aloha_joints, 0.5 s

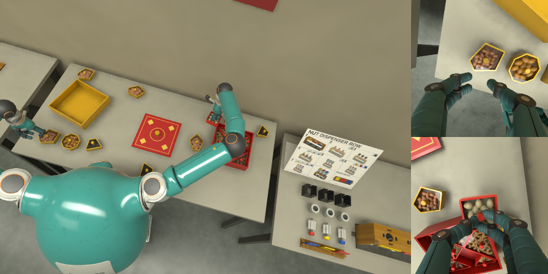R joints 117 92 -112 80 111 -76 37, 492 -509 114, -1 0 -100, 86 -52 0, 0, tips 0 -9 144, 12 14 147, -12 1 142. L joints 113 106 -98 132 -81 76 -43, 348 347 106, 1 0 -100, 0 -100 0, 26, tips 0 22 146, 12 -21 146, -12 -20 146. Torso joints 443. Base. Camera -149 -284 1208, 42 -14 -89, -2 -99 14
[1.969, 1.851, -1.712, 2.305, -1.407, 1.324, -0.751, 0.20, 0.000, 0.022, 0.146, 0.012, -0.021, 0.146, -0.012, -0.020, 0.146, 2.047, 1.599, -1.962, 1.397, 1.946, -1.334, 0.648, 0.00, 0.000, -0.009, 0.144, 0.012, 0.014, 0.147, -0.012, 0.001, 0.142, 0.443, 0.000, 0.000, 0.000]

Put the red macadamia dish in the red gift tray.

[1.970, 1.851, -1.711, 2.306, -1.408, 1.325, -0.750, 0.21, 0.000, 0.023, 0.145, 0.012, -0.021, 0.146, -0.012, -0.021, 0.146, 2.031, 1.856, -1.953, 1.481, 1.884, -1.368, 0.727, 0.00, 0.000, -0.004, 0.143, 0.012, 0.003, 0.143, -0.012, 0.004, 0.144, 0.443, 0.000, 0.000, 0.000]
